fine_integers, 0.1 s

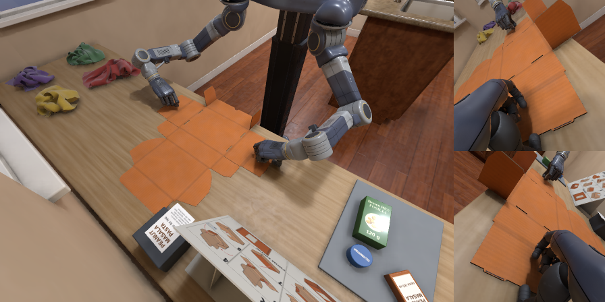R 476 -288 1, 2 13 -99, 10 99 14, 27, tips 16 17 107, 16 75 108, 6 44 74, -10 40 66, -22 39 60. L 484 239 1, 1 -14 -99, -8 99 -14, 28, tips 17 -17 107, 16 -75 108, 6 -44 74, -10 -40 66, -22 -39 59. Base. Camera 922 412 638, -47 -39 -79, -61 79 -2
47619,-28792,85,1649,31162,2127,2749,1644,1695,10716,1633,7512,10797,623,4376,7441,-969,4000,6624,-2152,3919,5974,48415,23916,76,-1191,31236,-2164,2772,1714,-1680,10708,1631,-7539,10756,637,-4366,7448,-981,-3998,6579,-2160,-3893,5932,0,0,0

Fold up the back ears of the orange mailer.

47566,-28429,127,1604,31165,2201,2587,1586,1852,10677,1636,7508,10802,624,4377,7451,-971,4001,6629,-2135,3920,5984,48424,23543,127,-1161,31236,-2260,2633,1627,-1841,10639,1630,-7480,10763,637,-4411,7435,-938,-4004,6595,-2142,-3900,5933,-2,20,0
